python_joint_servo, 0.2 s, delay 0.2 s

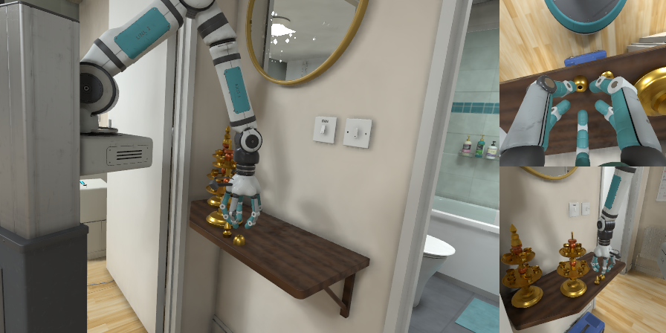R joints 42 35 124 1 21 -45, 369 -276 70, 0 0 -100, 100 3 0, 45, tips 0 -30 146, 29 -9 147, 18 25 146, -18 24 146, -29 -9 147. Torso joints 732. Base. Camera -397 -694 384, 87 46 -16, 48 -87 9
arm.servo_j([0.733, 0.608, 2.171, 0.012, 0.363, -0.777])
arm.gripper.move(0.045)
arm.move_thumb(0.000, -0.030, 0.146)
arm.move_index(0.029, -0.009, 0.147)
arm.move_middle(0.018, 0.025, 0.146)
arm.move_ring(-0.018, 0.024, 0.146)
arm.move_little(-0.029, -0.009, 0.147)
torso.move(0.732)
base.move(0.000, 0.000, 0.000)

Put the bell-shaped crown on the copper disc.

arm.servo_j([0.746, 0.688, 2.150, 0.000, 0.301, -0.818])
arm.move_thumb(0.000, -0.031, 0.146)
arm.move_middle(0.017, 0.024, 0.146)
